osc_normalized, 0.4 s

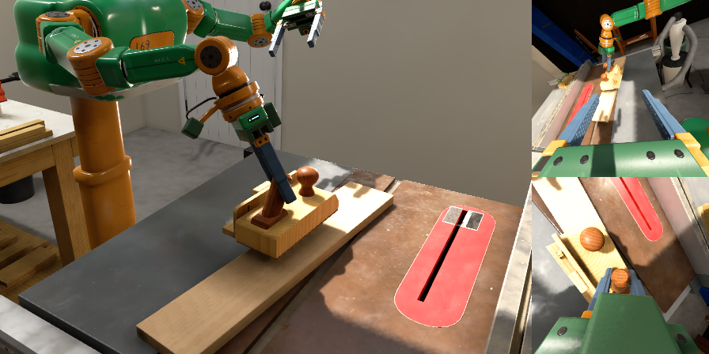R 578 -199 122, 47 7 -88, 69 -65 32, 29. L 391 153 269, 26 -87 -43, -95 -13 -30, 80. Camera 897 -774 465, -47 77 -43, 85 53 0

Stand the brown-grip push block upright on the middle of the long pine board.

[0.066, -0.057, -0.052, -0.010, 0.007, -0.025, 1.00, 0.000, 0.002, 0.000, 0.000, 0.000, 0.000, -1.00]
